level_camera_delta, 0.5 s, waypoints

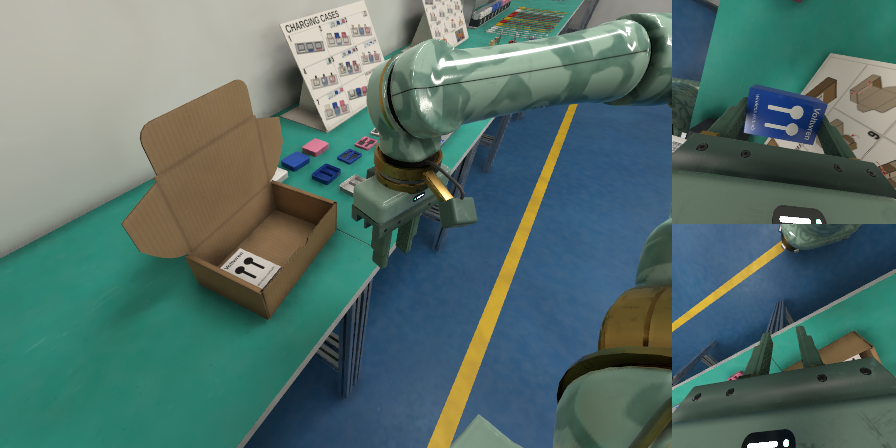R 77 325 288, 1 100 -1, -79 0 -61, 34. L -540 310 -197, -18 96 -20, -90 -8 43, 89. Base. Camera 466, 0 69 72, 100 0 0

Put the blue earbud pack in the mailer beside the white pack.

R500500500500500500500 L646503622505474494497 B500500500
